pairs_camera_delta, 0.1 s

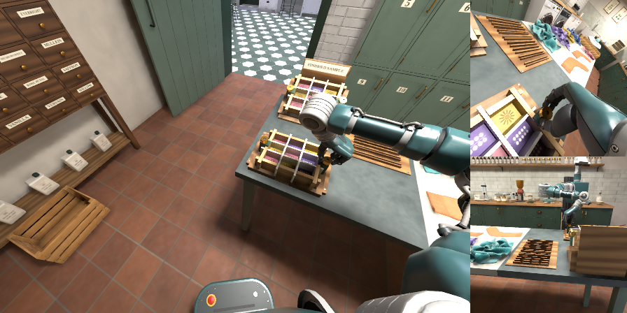R 315 10 590, 1 63 78, 99 9 -9, 21, tips 15 28 124, 24 63 125, 6 65 125, -10 43 56, -22 42 51. Base. Camera 555, 0 -63 -78

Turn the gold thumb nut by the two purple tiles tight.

position x=+0 y=-1 z=-1 rotation rx=-0.6 ry=-0.7 rz=-0.7 grip=-15 thumb thumb_x=+1 thumb_y=+7 thumb_z=-2 index index_x=-1 index_y=-4 index_z=-1 middle middle_x=+0 middle_y=-5 middle_z=-2 ring ring_x=+0 ring_y=+0 ring_z=+0 little little_x=+0 little_y=+0 little_z=+0 | base forward=+0 left=+0 turn_left=+0.0
